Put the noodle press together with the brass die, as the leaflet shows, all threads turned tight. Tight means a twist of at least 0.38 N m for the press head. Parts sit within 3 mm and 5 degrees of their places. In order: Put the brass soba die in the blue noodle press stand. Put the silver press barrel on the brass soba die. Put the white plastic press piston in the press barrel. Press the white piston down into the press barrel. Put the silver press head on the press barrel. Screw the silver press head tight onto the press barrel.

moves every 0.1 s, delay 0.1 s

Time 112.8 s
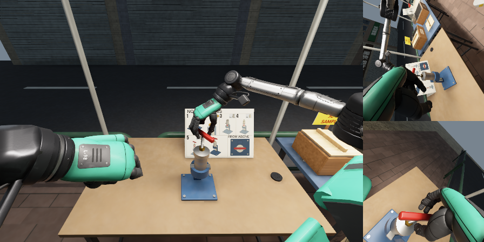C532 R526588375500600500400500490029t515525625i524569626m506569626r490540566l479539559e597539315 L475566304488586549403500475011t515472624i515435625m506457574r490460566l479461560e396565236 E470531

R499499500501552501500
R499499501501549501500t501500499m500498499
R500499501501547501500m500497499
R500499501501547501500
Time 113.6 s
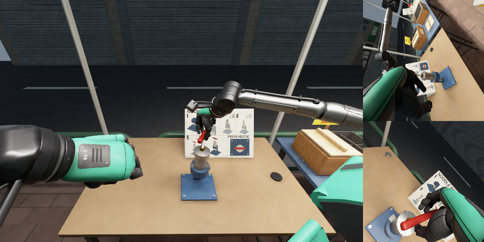C532 R525588375498600500479500598031t514524624i524569626m507571626r490540566l479539559e606539307 L475566304488586549403500475011t515472624i515435625m506457574r490460566l479461560e396565237 E470531

R500498502501556499500t503501500i500501500m499497499
R500499501500551499500m499497498
R500498501500546499500t502500499i500502499m499499498
R500498501499542499500e465498522
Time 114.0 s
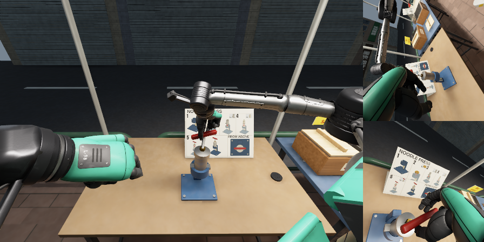C532 R525588375498600501553500585034t512522625i524570626m507571626r490540566l479539560e593537318 L475566304488586549403500475011t515472624i515435625m506457574r490460566l479461560e396565236 E470531

R500498501500538499500t507501500i500502500m498499499
R500498501500532500500t511501500i500503500
R500498501500527500500t515500501i500503501m498500499e478496510 Le499500500
R500498501500520500500t518500500i500503500
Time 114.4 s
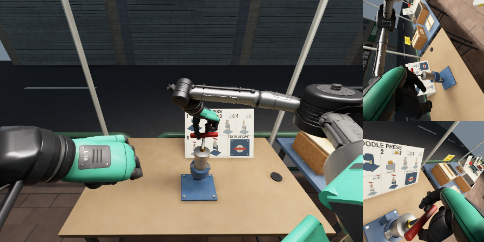C532 R525589376498600501587501549038t505520623i524573625m507573625r490540566l479539559e581538325 L475567304488586549403500475011t515472624i515435625m506457574r490460566l479461560e396565236 E470531

R499498501500514499500t520500501m497500499e487493504
Rt522501501
R500497499500505500500t525501501m495499499
Rt528501500
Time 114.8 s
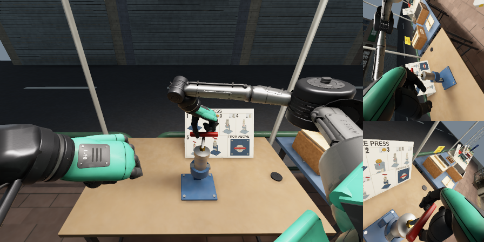C532 R525588376499600501593501536041t503519623i524575625m509575625r490540566l479539560e576535327 L475566304488586549403500475011t515472624i515435625m506457574r490460566l479461560e396564236 E470531

R501498499t530501500m494498499
Rt531501500
hold
R500498498499504499500t532499500i500502500m493500499
R501498497499498499500t532493500i500508500m492507499e501494499
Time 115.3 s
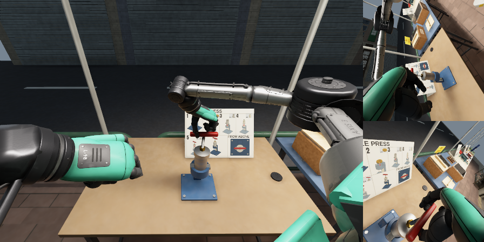C532 R525588376498600501593501537041t504519623i524575625m509575625r490540566l479539559e576535327 L475566304488586549403500475011t515472624i515435625m506457574r490460566l479461560e396564236 E470531

R501498496499490499500t533490499i500509500m491509498e507495497
R502497496500487499500t530492498m491508498
R502496496500487500500t524496498m493504499
R501492498500491500500t517500498m494501499
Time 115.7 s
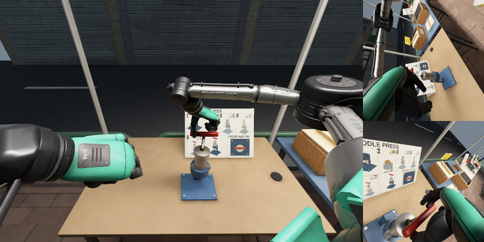C532 R525588375499600501585500552063t521507624i524584625m504586624r490540566l479539560e580534325 L475566304488586549403500475011t515472624i515435625m506457574r490460566l479461560e396564236 E470531

R501487499500494500500t511502499m497499500
R502480499501493500500t498505501i500499500m501500501
R505475498502491500500t486513501i500495500m505495501r500500499l500500499
R513478496506490500500t485520500i499491500m505492500r500500497l501500497
